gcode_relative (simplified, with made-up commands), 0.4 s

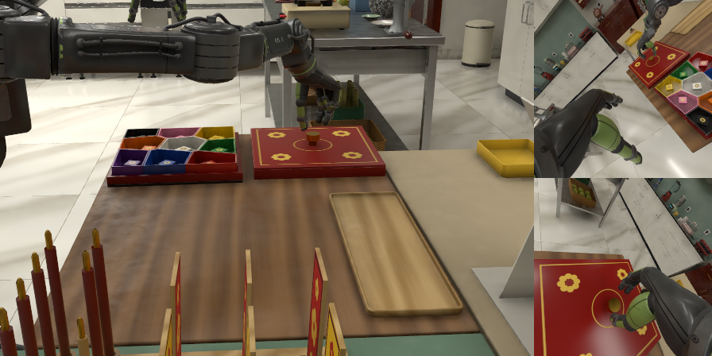R 696 -94 79, 0 -1 -100, 96 27 -1, 47, tips 15 15 125, 24 77 126, 6 78 126, -10 40 66, -21 39 60. L 500 276 275, 1 0 -100, -82 57 0, 96, tips 15 12 123, 21 -106 124, 4 -106 125, -13 -107 122, -28 -104 102. Base. Camera -118 -1213 495, 49 79 -37, 85 -53 -1

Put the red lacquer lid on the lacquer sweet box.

T1 G91 G1 X-1.5 Y-3.0 Z-12.2 A1.0 B-0.1 C0.0 S46.7
